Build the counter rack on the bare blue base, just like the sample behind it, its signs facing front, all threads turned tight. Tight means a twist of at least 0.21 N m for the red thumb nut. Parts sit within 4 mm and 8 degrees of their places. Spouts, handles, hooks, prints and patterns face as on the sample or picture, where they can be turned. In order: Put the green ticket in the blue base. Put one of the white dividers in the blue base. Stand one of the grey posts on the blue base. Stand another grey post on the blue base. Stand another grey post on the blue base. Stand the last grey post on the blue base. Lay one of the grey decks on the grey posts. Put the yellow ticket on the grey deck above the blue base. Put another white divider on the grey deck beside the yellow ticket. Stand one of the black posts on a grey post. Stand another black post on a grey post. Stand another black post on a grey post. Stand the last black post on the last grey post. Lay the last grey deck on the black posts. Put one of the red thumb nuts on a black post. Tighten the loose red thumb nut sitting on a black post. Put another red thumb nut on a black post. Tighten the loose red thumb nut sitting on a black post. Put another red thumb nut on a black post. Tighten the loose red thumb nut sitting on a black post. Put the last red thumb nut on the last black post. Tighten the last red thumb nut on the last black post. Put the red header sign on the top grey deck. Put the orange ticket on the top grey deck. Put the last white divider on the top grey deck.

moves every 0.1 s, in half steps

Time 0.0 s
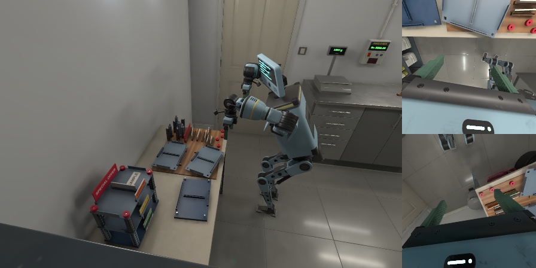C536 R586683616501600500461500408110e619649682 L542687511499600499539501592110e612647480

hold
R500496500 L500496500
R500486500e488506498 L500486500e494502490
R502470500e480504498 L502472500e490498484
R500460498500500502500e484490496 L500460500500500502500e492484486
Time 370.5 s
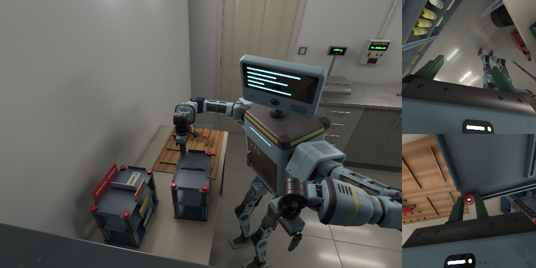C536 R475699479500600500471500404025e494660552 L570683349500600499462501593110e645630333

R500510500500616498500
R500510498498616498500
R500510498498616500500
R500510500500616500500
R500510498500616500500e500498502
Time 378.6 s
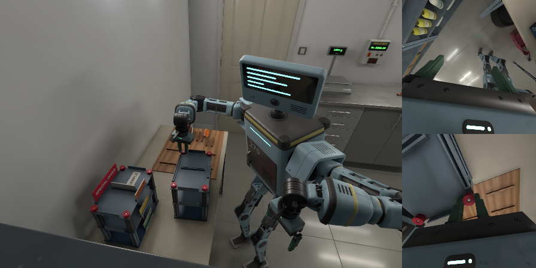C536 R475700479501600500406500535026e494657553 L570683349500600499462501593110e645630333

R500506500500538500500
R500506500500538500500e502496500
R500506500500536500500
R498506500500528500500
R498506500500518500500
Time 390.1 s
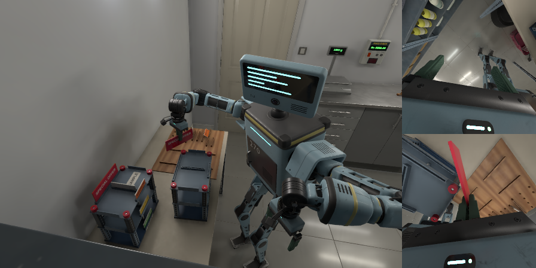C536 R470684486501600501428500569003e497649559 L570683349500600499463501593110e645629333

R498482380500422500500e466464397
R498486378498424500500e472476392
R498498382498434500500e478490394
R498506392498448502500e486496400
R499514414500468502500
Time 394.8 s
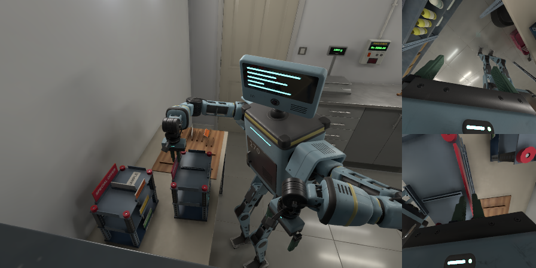C536 R469687449504600500401504512015e490646521 L570683349500600499462501593110e645630333

R502444518e506466512
R505454536e506460530
R507470566e507472564
R510486594e507496590
R512498612e514508608
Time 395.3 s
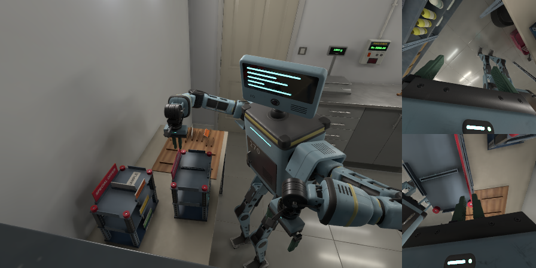C536 R471678466504600500401504512015e491640534 L570683349500600499463501593110e645630333

R512510620e524514614
R512522622
R514526618
R516536616502500500500
R516536616
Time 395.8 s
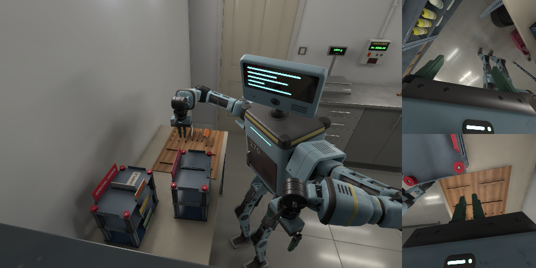C536 R474685498503600500401503512015e501646565 L570683349500600499463501593110e645629333

R518540616
R518542614500498500500
R518544612
R518548610
R520552610502500500500
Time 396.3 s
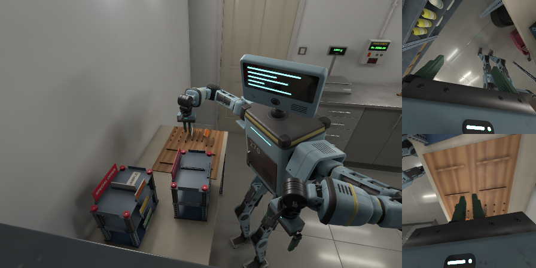C536 R479696526503600499401503511015e521654589 L570683349500600499463501593110e645629333

R520552610502500502500
R522552608
R522554608
R524554606
R528554606e586508529
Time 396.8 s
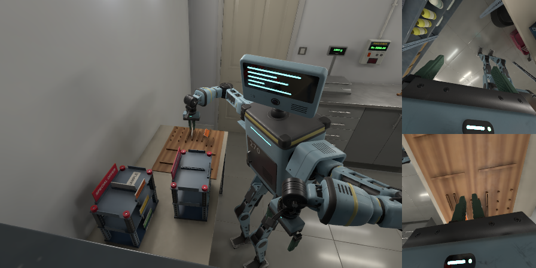C536 R486712559502600500401502511015e545657603 L570683349500600499462501593110e645629333

R532554604e584510523
R536554603500498502500e582506517
R540552601e580498513
R548556599e572498507
R556556593e572498503
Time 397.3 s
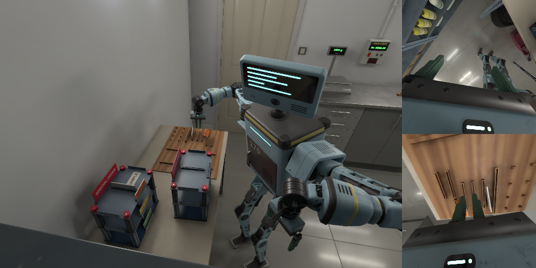C536 R496726585502600500401502510015e568658607 L570683349500600499462501593110e645630333

R561554589e572498501
R563552581502500502500e566498497
R563550573e558498495
R553546559e542502495
R539536545
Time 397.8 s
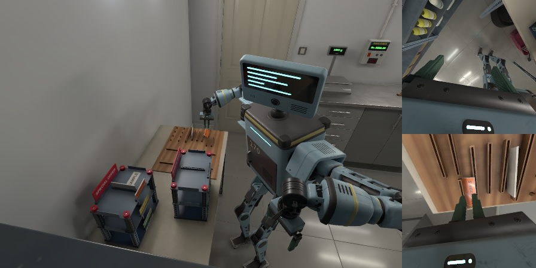C536 R512739606501600501401501510015e584658607 L570683349500600499463501593110e645630333

R524528528
R512518514
R504508506
hold
hold
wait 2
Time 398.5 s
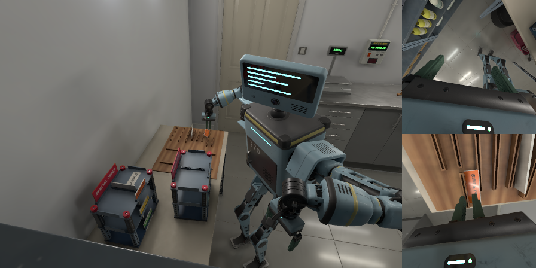C536 R516744610501600501401501510015e586658606 L570683349500600499463501593110e645629333

R496498500500524500540
R492498500502548498540e492504500
R492498502504564498540e492506500
R494498502504572498540e490506502
R494496502504574498540
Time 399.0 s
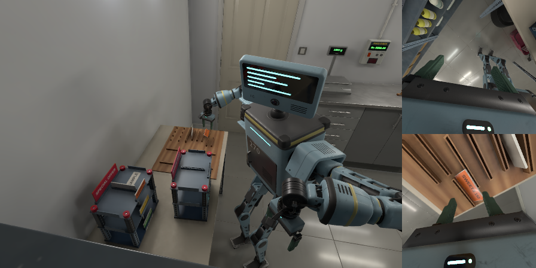C536 R514743610503600502419501559068e584659607 L570683349499600499463501593110e645630333

R496498502504576496540e486502502
R496500502504576494535
R494498500502576496500e486506500
R496500500502576496500
R498502500502574496500e488504502
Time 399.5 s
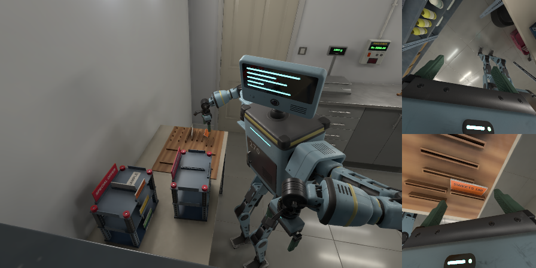C536 R513743611509600501478501598110e580660607 L570683349500600499463501593110e645630333

R498500500500574494500
R496502500500570496500e490508500
R496510498500544498500
R496510500
R498506500500502500500
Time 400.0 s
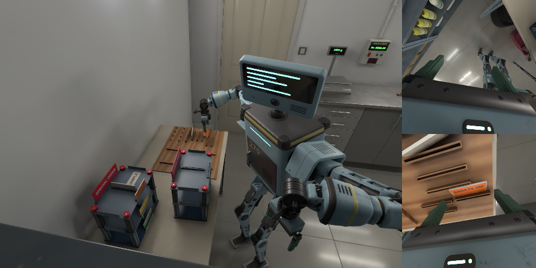C536 R512745611511599497519501598110e577661607 L570683349500600499462501593110e645630333

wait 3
R500500500
hold
hold
R500506500500500496500
R500514500498500492500
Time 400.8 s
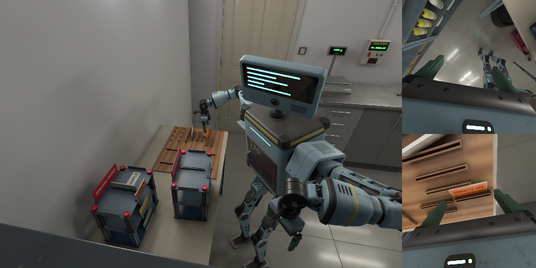C536 R512746611513599497519500598110e576661607 L570683349500600499462501593110e645630333

R500524500498500490500
R500530500500500492500
R500534498
R500536498
R500528500
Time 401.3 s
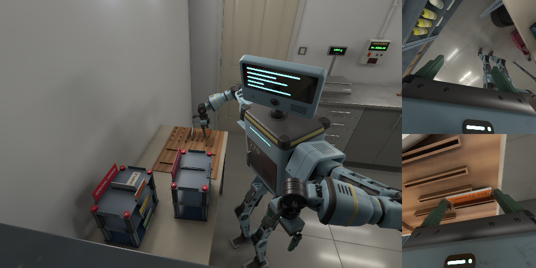C536 R512754611518598497519500598110e569661607 L570683349500600499462501593110e645630333

R500516500e494508500
R500508500e500508500
hold
hold
hold
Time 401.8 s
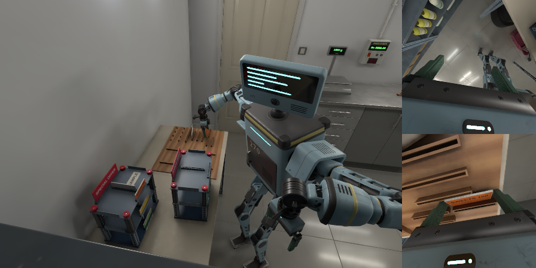C536 R512756611518598497519500598110e569662607 L570683349500600499462501593110e645630333

R500500500500500500460
R500500500500500500460
R500500500500500500460
R500500500500500500490
R500500500500500500490
R500500500500500500490
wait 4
R500490500
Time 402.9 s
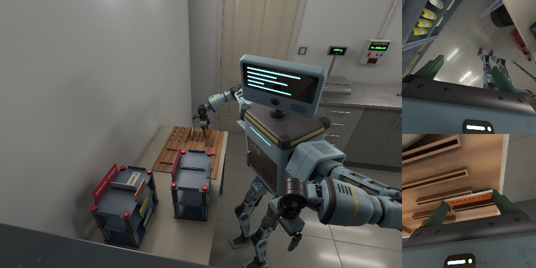C536 R512756611518598497519500598099e569662607 L570683349500600499462501593110e645630333

R500478500
R498466498
R494456492
R486446478
R475438462500498502500e504498500
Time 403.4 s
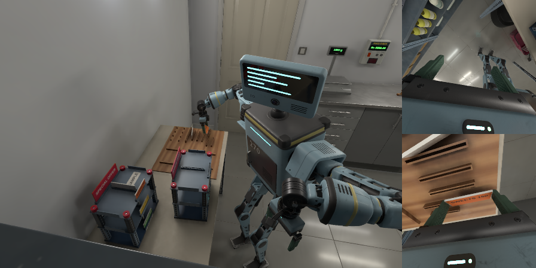C536 R510744607517598497519500598099e571660607 L570683349500600499462501593110e645630333

R463428447500498506500e500502500
R453420435502500510500e494500500
R447418429502500514500e486498500
R447420425502500518500e484498500
R449422421502498520500e476500498
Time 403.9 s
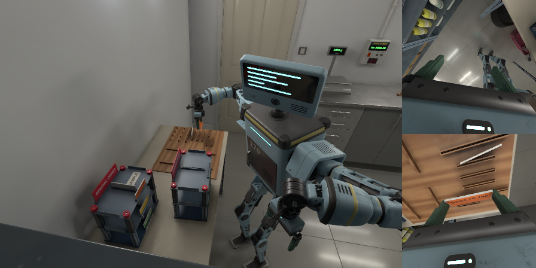C536 R496722588504600499518500598099e569660607 L570683349500600499463501593110e645629333

R451426417504498520500e468502499
R457430411504500520500e460502497
R460434405502500520500
R468444398502498520500
R474446392502498522500
